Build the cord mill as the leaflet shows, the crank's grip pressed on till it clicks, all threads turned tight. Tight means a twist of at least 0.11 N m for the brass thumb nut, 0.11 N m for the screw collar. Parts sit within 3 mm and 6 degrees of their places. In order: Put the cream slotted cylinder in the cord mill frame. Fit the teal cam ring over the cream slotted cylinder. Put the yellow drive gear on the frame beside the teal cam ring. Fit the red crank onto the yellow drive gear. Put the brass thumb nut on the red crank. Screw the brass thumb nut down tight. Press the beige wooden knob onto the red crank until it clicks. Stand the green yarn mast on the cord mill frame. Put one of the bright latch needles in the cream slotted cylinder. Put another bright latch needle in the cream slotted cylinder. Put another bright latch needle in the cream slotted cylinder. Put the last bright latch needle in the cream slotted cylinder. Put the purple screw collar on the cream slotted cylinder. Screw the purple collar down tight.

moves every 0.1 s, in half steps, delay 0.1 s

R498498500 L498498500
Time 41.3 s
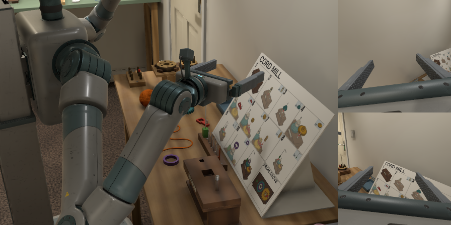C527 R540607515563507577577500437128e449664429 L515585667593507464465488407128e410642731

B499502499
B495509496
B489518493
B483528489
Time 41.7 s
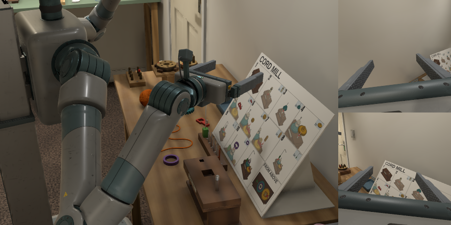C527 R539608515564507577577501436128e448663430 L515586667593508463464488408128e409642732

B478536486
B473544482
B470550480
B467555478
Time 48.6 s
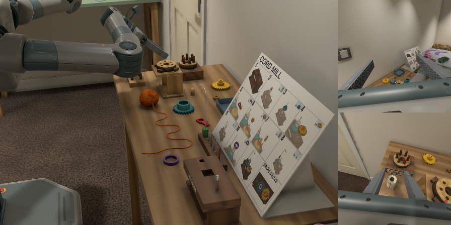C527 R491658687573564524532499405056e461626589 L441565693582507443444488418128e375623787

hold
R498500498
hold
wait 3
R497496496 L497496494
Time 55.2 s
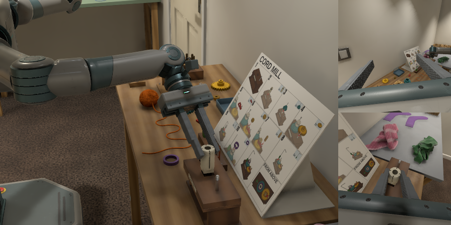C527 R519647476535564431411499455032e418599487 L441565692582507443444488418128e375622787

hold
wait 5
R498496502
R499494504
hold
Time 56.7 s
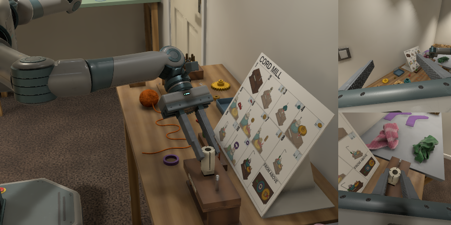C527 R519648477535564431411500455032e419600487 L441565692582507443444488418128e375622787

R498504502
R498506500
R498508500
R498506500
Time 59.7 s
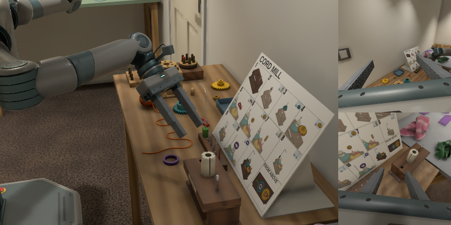C527 R510647511556571457439499420063e411600482 L441565692582507443444488418128e375622787

R479518702507422515500
R479518702507422515500e537484526
R479518702505422515500e546480533
R479518702503422516500e556478541
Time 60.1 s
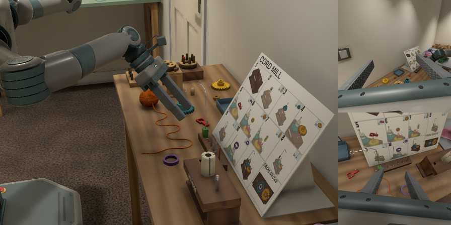C527 R507650542563576484477498403063e414599484 L441565692582507443444488418128e375622787

R479516702503420516500e566480554
R479518702501420516500e574476565
R485518699501420516500e580474576
R494516696498422514500
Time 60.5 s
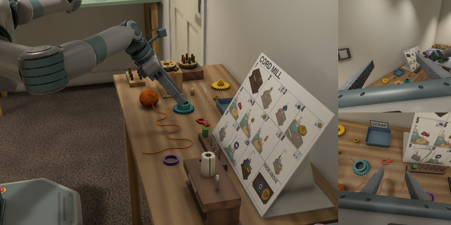C527 R504653574557582510520498402063e423595491 L441565692582507443444488418128e375622787

R510518679498426512500
R526526654498436511500
R529534613497452509500
R521542567499470504500
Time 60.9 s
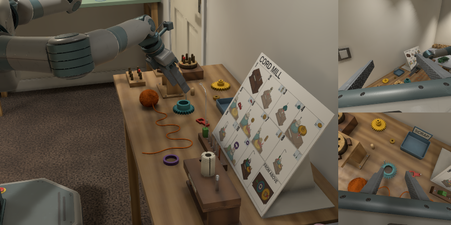C527 R506657601543586528556499417063e436592505 L441565692582507443444488418128e375622787

R512536533500484502500
R502524512
hold
R498502500
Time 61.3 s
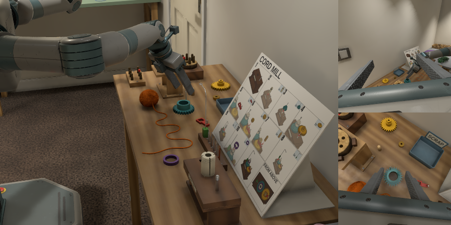C527 R509662607538587531564500423063e442594512 L441565692582507443444488418128e375622787

hold
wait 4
R498500498
hold
hold
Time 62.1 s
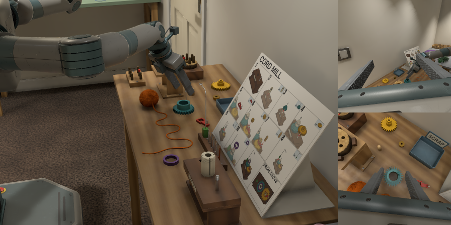C527 R509663607538587532564500423063e442595512 L441565692582507443444488418128e375622787

R500518498e502504502
R500538498e505512503
R500558500
R498566500
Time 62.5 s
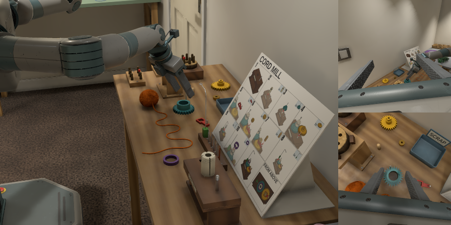C527 R509666607538587532564500423063e442595512 L441565692582507443444488418128e375622787

R498562500
R498554498
R498534498
hold
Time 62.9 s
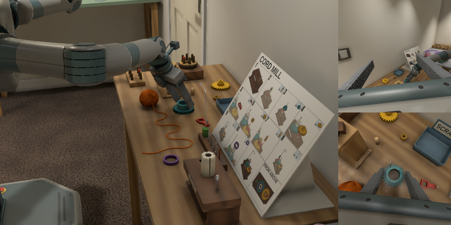C527 R509676607538587532564500423063e443600512 L441565692582507443444488418128e375622787

R498504500
hold
hold
hold
R498498498500500500475
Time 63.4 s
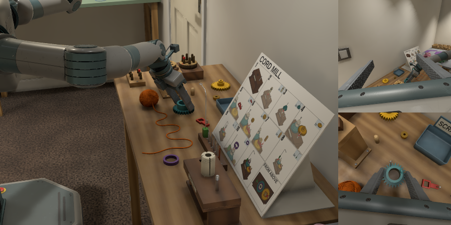C527 R509678607538587532564500423063e443601512 L441565692582507443444488418128e375622787

hold
hold
hold
R498486500
R498462500500500500492
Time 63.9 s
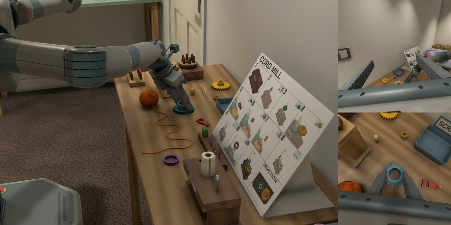C527 R509678607538587532564500423046e443601512 L441565692582507443444488418128e375622787

R501426492e491466493
R500388478500502500500e481448485
R503358459500504500500e469442471
R503340443500506500500e462440466
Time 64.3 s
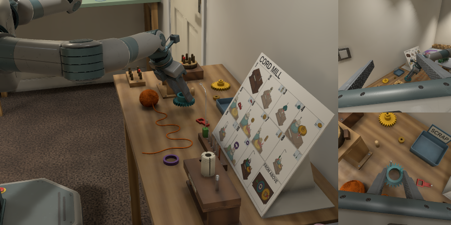C527 R509667605539587531563500423046e442597511 L441565692582507443444488418128e375622787

R504340424500508500500e455446459
R506348404500508500500e450454456
R508368381500508500500e442468447
R510396356500508500500e435486438
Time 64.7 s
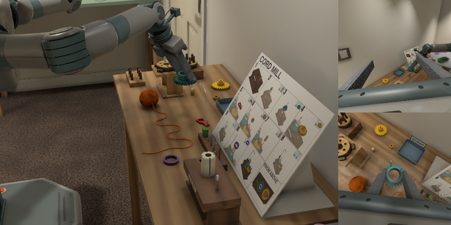C527 R510642593540587530560500420046e435588505 L441565692582507443444488418128e375622787

R511424338500508500500e432502434
R511450326500508500500
R513468321500508500500
R512480318498508500500
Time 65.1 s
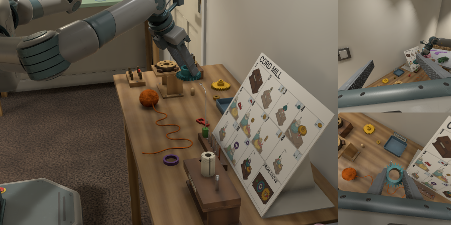C527 R512630568541587529557500418046e424587494 L441565692582507443444488418128e375622787

R514486317498508500500
R514488317498508498500e446524458
R514494317498510500500e452520465
R512498318500510500500e461518472
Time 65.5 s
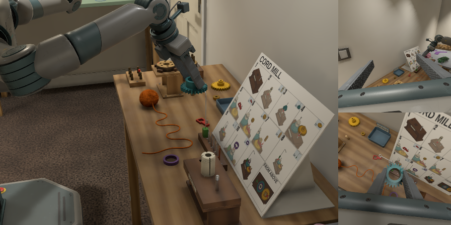C527 R515628539542587527553500416046e414592485 L441565692582507443444488418128e375622787

R512502318500510500500e468514479
R512504318498508498500e479514485
R512512319498508498500e490512491
R513524323498508498500e497512496
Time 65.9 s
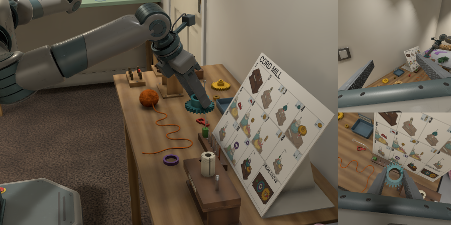C527 R517628510543587525550501413046e408595481 L441565692582507443444488418128e375622787

R512540340498508500500
R510554365498508500500
R506558402
R504558440
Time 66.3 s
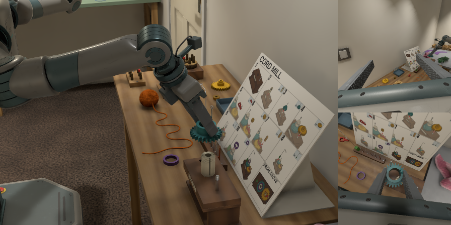C527 R519635485544587524546501411046e408597481 L441565692582507443444488418128e375622787

R499544472
R498524490
hold
R498500500
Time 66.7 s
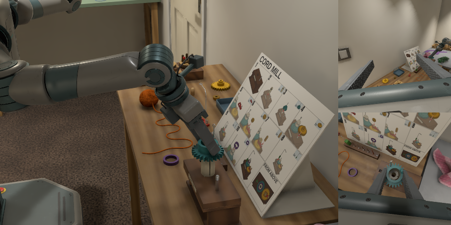C527 R520642479544587523545500411046e408600480 L441565692582507443444488418128e375622787

hold
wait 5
R497494505
hold
R497494505
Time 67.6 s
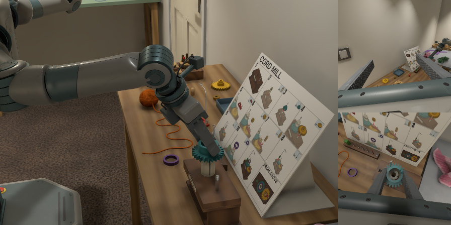C527 R520642479544587523545500411046e408600480 L441565692582507443444488418128e375622787

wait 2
R498498502
R501500504500500498500
R501504504
R499506504
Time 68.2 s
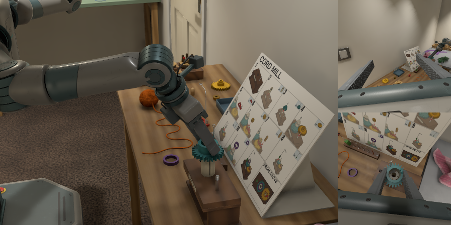C527 R520642479544587523545500411046e408600480 L441565692582507443444488418128e375622787

R496508503
R496510503
hold
hold
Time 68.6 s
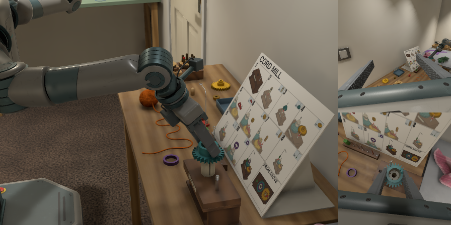C527 R520644480545587523545500411046e407600480 L441565692582507443444488418128e375622787

hold
hold
R498520500
R498542500
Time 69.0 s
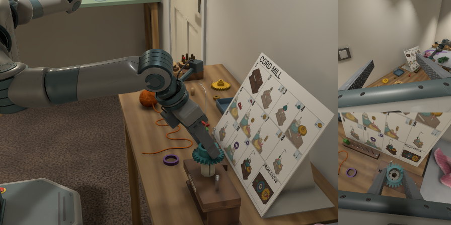C527 R520645480545587523545500411046e407601480 L441565692582507443444488418128e375622787

R498564498
R496566499
R496548501
hold
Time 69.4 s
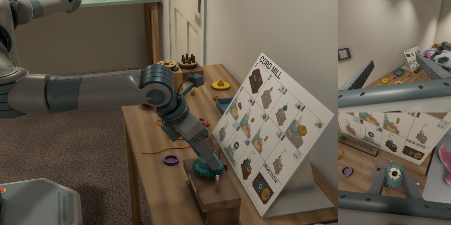C527 R520654479545587523545500411046e406603479 L441565692582507443444488418128e375622787

R496506503500500500500
hold
hold
hold
hold
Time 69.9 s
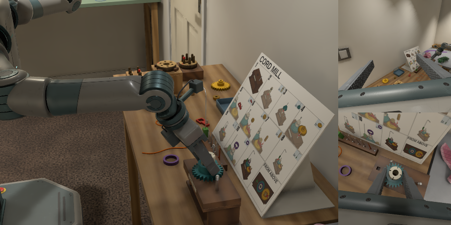C527 R520657479545587523545500411046e406604479 L441565692582507443444488418128e375622787

R498498500500500500514
hold
hold
R498496502
R498492502
